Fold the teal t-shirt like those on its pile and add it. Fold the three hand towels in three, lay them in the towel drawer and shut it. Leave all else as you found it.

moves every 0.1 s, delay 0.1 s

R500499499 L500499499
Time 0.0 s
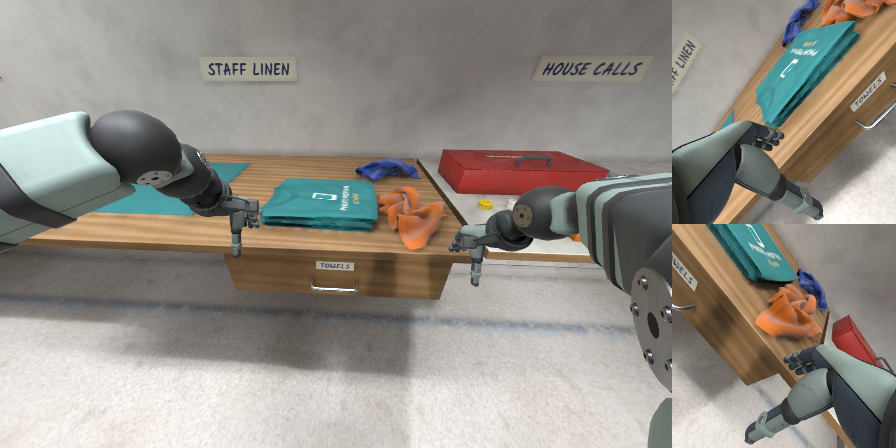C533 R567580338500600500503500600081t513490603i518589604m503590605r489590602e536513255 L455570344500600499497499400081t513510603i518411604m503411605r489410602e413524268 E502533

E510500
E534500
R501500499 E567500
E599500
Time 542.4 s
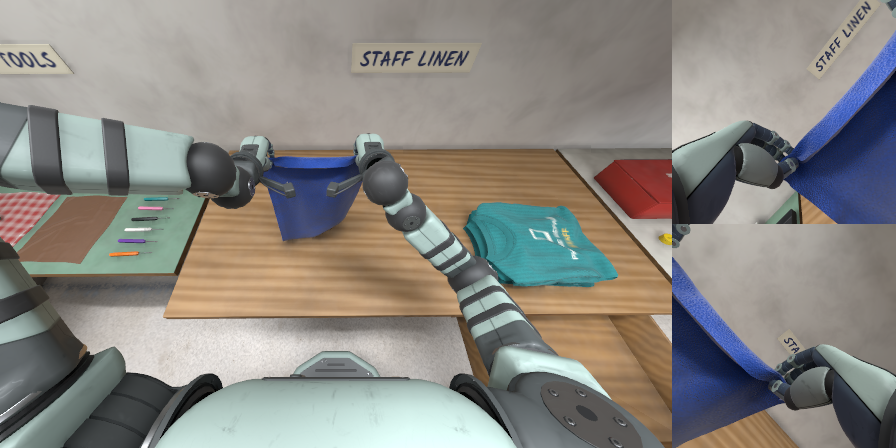C555 R515587359498584554497446584000t517538602i522549606m504548605r490543602e571612295 L461589358498585553503553415001t514463602i518448606m503450605r489455603e420519279 E500555

R500476515504500501500 L499476515505500500500
R500476515504500501500 L500476516504500500500
R500476515504500500500 L499477515504500500500t504480490
R500476516504500500500 L500477515504500500500
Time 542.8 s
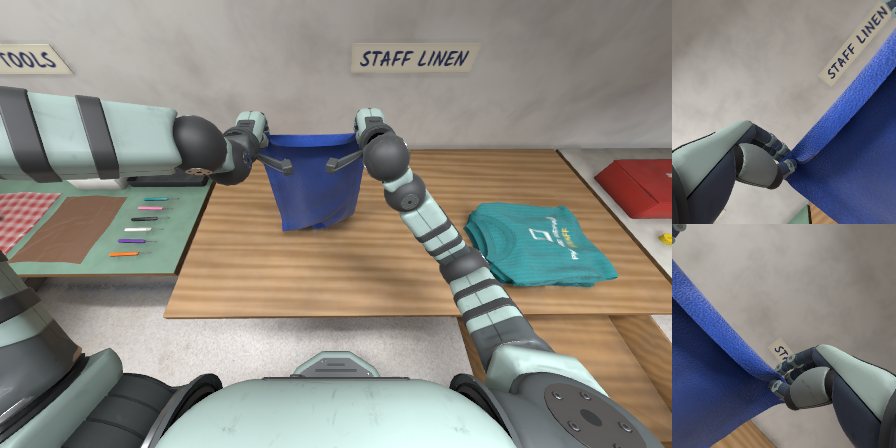C555 R515576368498581559497441581000t517538602i522549606m504548605r490543602e566607299 L461578367498581559503559419001t512462601i514448606m503450605r489455603e419517277 E500555

R500477515504500500500 L500476515504500501500
R500477515504500500500 L500476515504500501500
R500478514504500500500 L500477514504500500500e501502503
R500485508503500501500 L500486508r500501500e500502504
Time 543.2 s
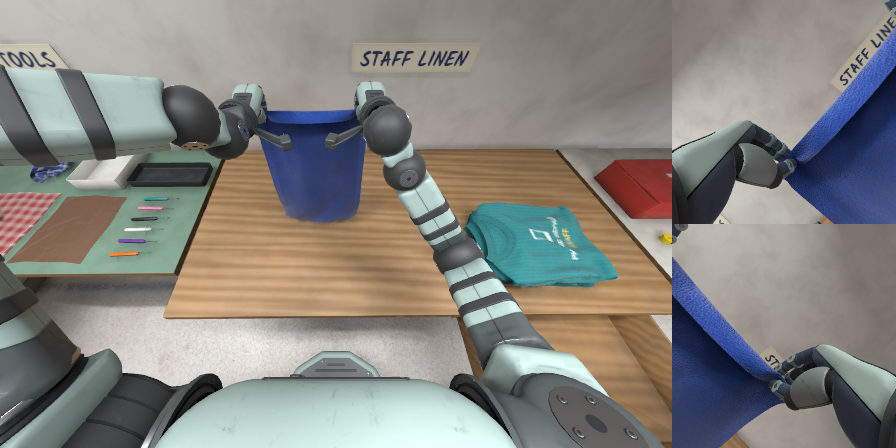C555 R515567374498578563497437578000t517538602i522549606m504548605r490543602e562603302 L460569373498578563502563422001t512462602i514447606m503450605r489455603e420517276 E500555

R500494502 L500495502e500502503
hold
hold
hold
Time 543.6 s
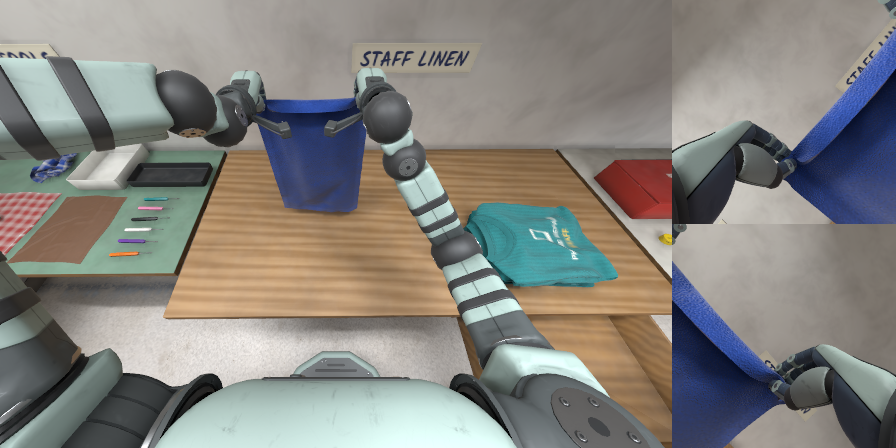C555 R515564377497576565498435576000t517538602i522549606m504548605r490543602e561601303 L460565375498577564503564423001t512462601i514447606m503450605r489456603e419517277 E500555

hold
L500499498
hold
hold
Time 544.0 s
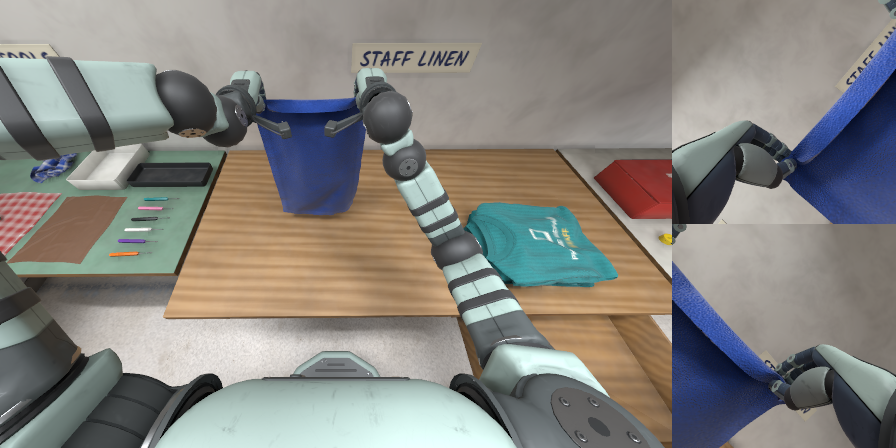C555 R515564377497576565498435576000t517538602i522549606m504548605r490543602e561601303 L460565375498577564503564423001t512462601i514447606m503450605r489456603e419517277 E500555

L500499498
hold
hold
hold
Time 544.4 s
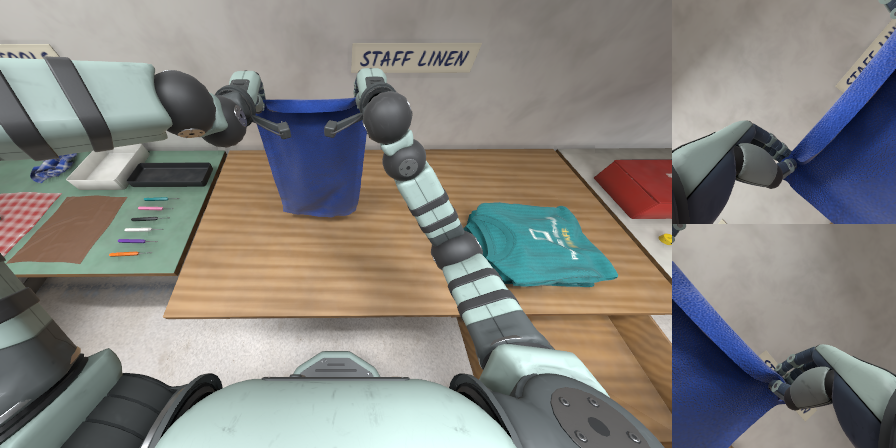C555 R515564377497576565498435576000t517538602i522549606m504548605r490543602e561601303 L460565375498577564503564423001t512462601i514447606m503450605r489456603e419517276 E500555

hold
hold
hold
hold
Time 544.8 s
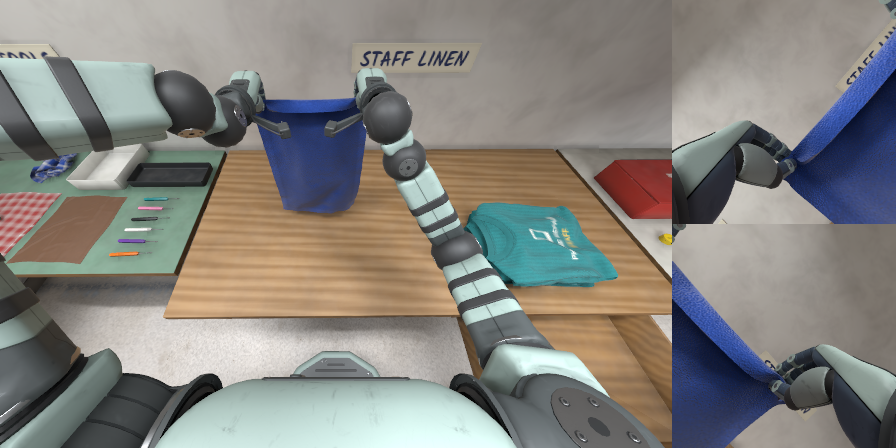C555 R515564377497576565498435576000t517538602i522549606m504548605r490543602e561601303 L460565375498577564503564423001t512462601i514447606m503450605r489456603e419517276 E500555

hold
hold
hold
hold
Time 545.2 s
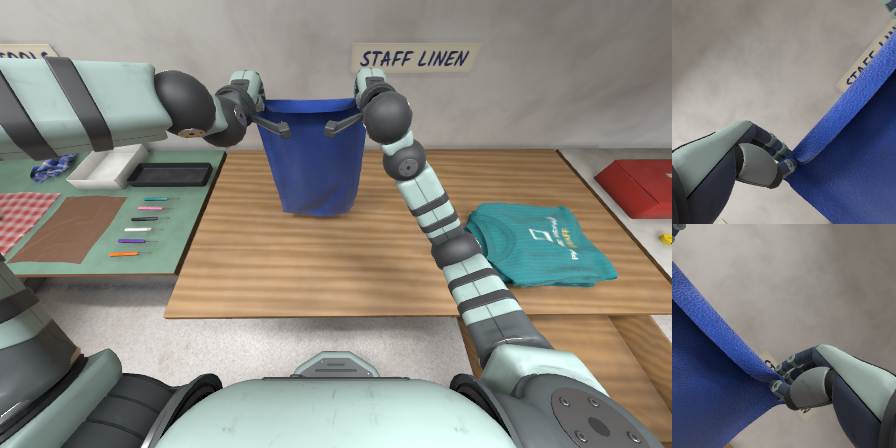C555 R515564377497576565498435576000t517538602i522549606m504548605r490543602e561601303 L460565375498577564503564423001t512462601i514447606m503450605r489456603e419517276 E500555

hold
hold
hold
hold
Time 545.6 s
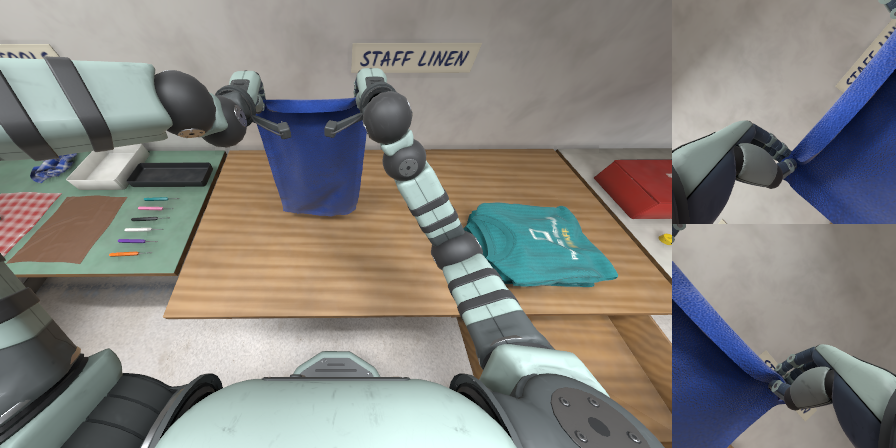C555 R515564377497576565498435576000t517538602i522549606m504548605r490543602e561601303 L460565375498577564503564423001t512462601i514447606m503450605r489456603e419517276 E500555

hold
hold
hold
hold
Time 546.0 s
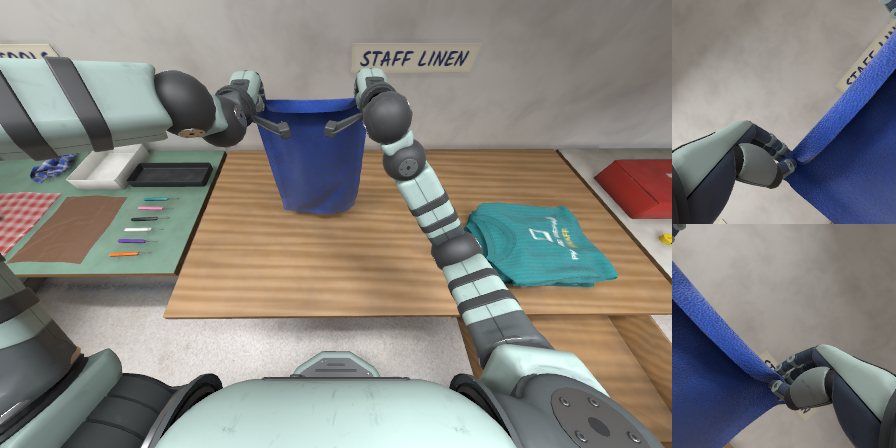C555 R515564377497576565498435576000t517538602i522549606m504548605r490543602e561601303 L460565375498577564503564423001t512462601i514447606m503450605r489456603e419517276 E500555

hold
hold
hold
hold
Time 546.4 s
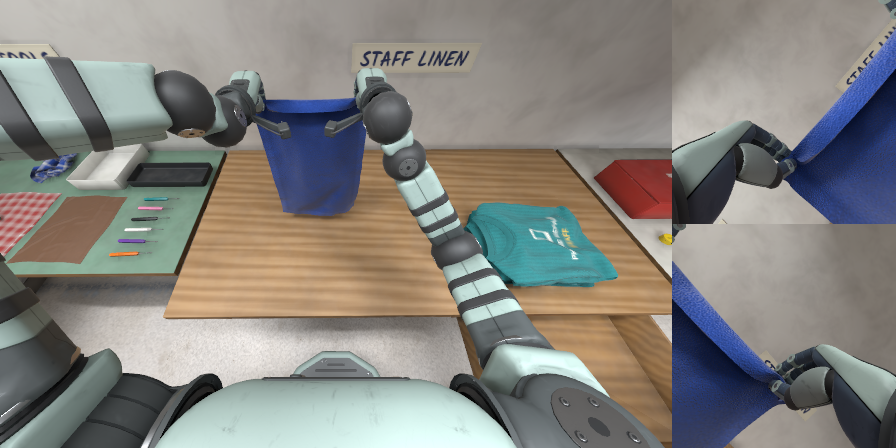C555 R515564377497576565498435576000t517538602i522549606m504548605r490543602e561601303 L460565375498577564503564423001t512462601i514447606m503450605r489456603e419517276 E500555

hold
hold
hold
hold
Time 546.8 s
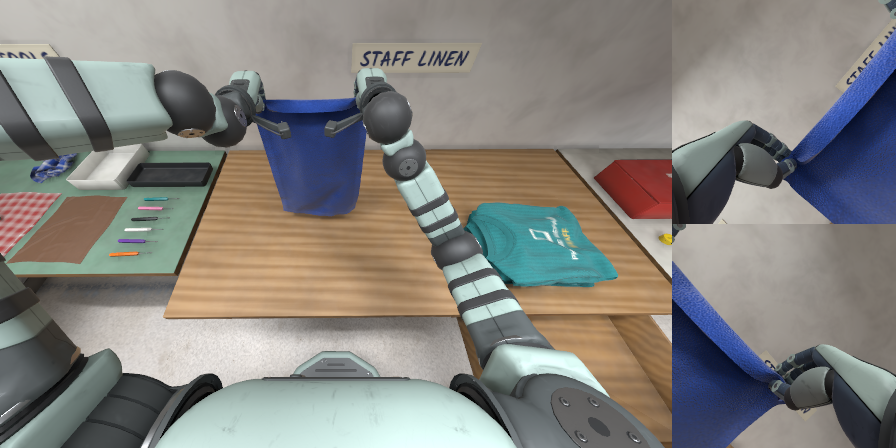C555 R515564377497576565498435576000t517538602i522549606m504548605r490543602e561601303 L460565375498577564503564423001t512462601i514447606m503450605r489456603e419517276 E500555

hold
hold
hold
hold
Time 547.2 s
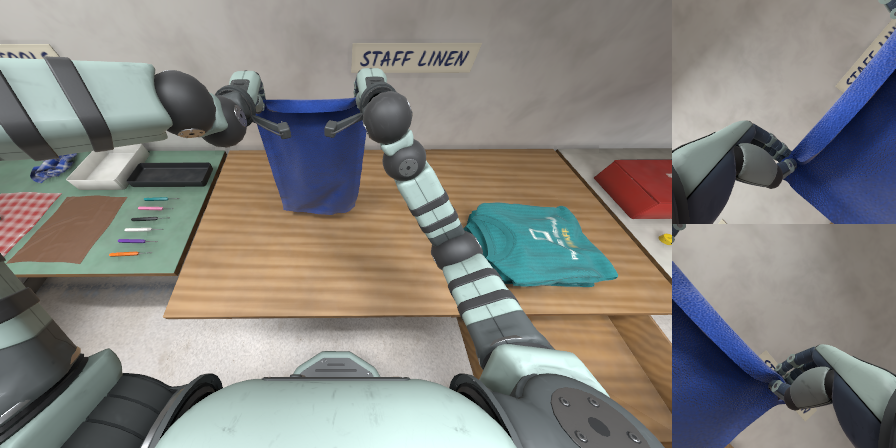C555 R515564377497576565498435576000t517538602i522549606m504548605r490543602e561601303 L460565375498577564503564423001t512462601i514447606m503450605r489456603e419517276 E500555

hold
hold
hold
hold
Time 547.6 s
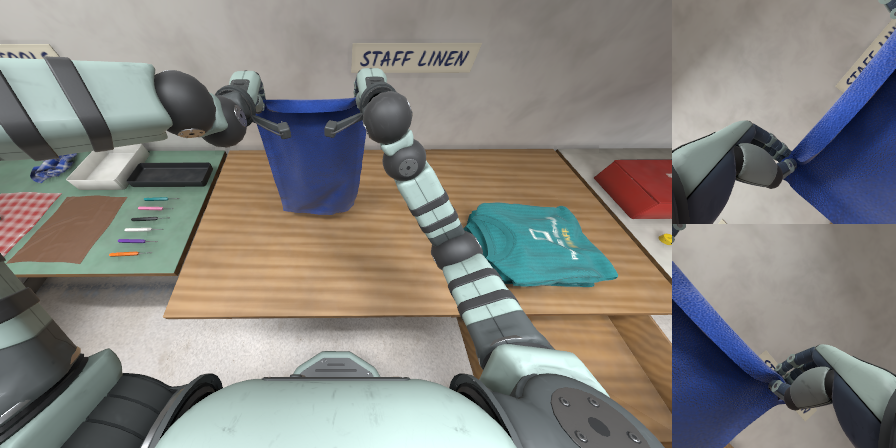C555 R515564377497576565498435576000t517538602i522549606m504548605r490543602e561601303 L460565375498577564503564423001t512462601i514447606m503450605r489456603e419517276 E500555

hold
hold
hold
hold
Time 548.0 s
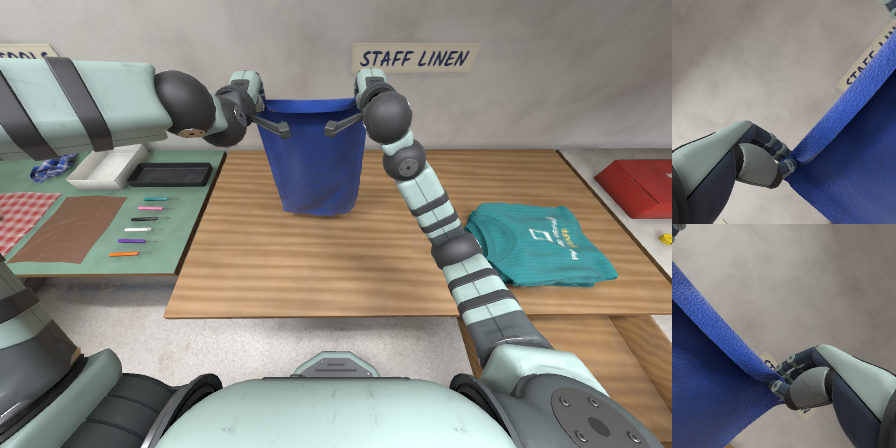C555 R515564377497576565498435576000t517538602i522549606m504548605r490543602e561601303 L460565375498577564503564423001t512462601i514447606m503450605r489456603e419517276 E500555

hold
hold
R501501511 L500500511
R500503523 L500501523
R500504529 L499503530
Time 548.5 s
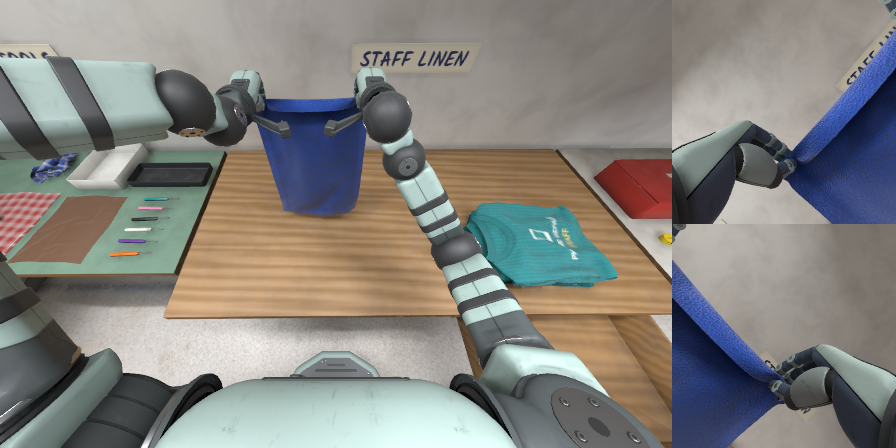C555 R515564380497576565498435576000t517538602i522549606m504548605r490543602e560600304 L460565379498576564503564424001t512462601i514447606m503450605r489456603e421519280 E500555

R500505526e497491504 L499504527
R500507512499500500500e502495502 L500506513499499500500
R501510497498500500500 L501509497
R501510489498500500500 L501510489499500500500
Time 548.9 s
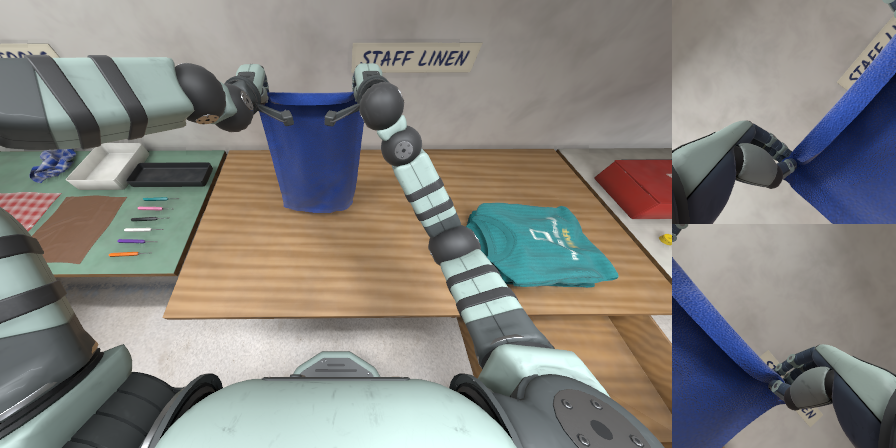C555 R514568388498577563497437577000t517538602i522549606m504548605r490543602e560599303 L460568387497578563503563422001t512462602i514447606m503450605r489456603e423521282 E500555

R501511489498500500500 L500511489498500500500
R501513491498500500500 L500513491497500500500
R501514492498500500500 L501515492497500500500m501509496
R501515487496500500500 L501515487496500500500
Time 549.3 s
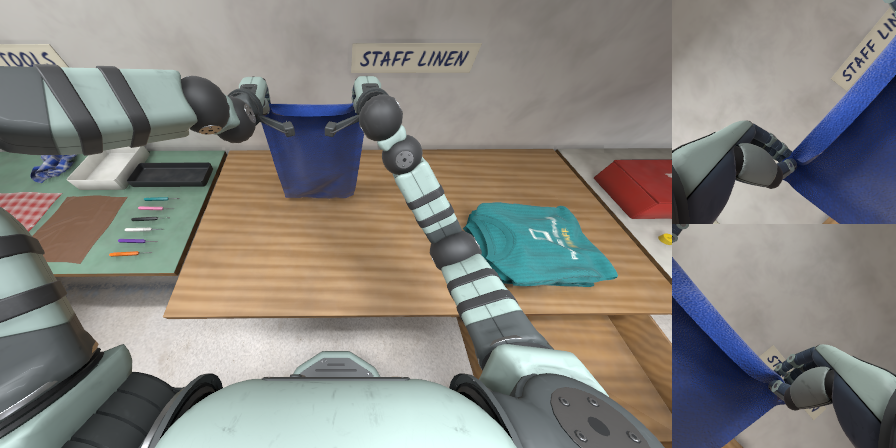C555 R514572385498579561497439579000t517538602i522549606m504548605r490543602e561602303 L460573384498579561503561421001t512462602i514447606m503450605r489456603e422522284 E500555

R501515481495500500500 L501515481495500500500
R501516477495500500500 L501514477495500500500
R502516476495500500500 L501515476495500499500
R502516478495500500500 L501516478495500499500
